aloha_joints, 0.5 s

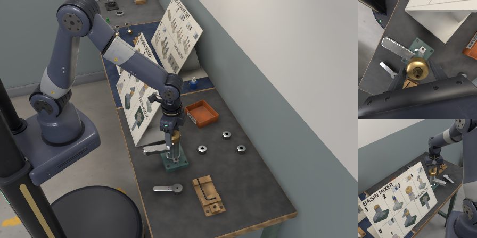R joints 55 34 93 0 54 10, 306 -354 1009, 1 0 -100, 91 42 1, 64. Torso joints 581. Base. Camera -256 -941 1870, 51 51 -69, 70 -72 -1
[0.966, 0.587, 1.615, 0.008, 0.937, 0.169, 0.58, 0.581, 0.000, 0.000, 0.000]

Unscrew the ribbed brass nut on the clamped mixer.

[0.964, 0.588, 1.617, 0.004, 0.933, 0.653, 0.39, 0.581, 0.000, 0.000, 0.000]
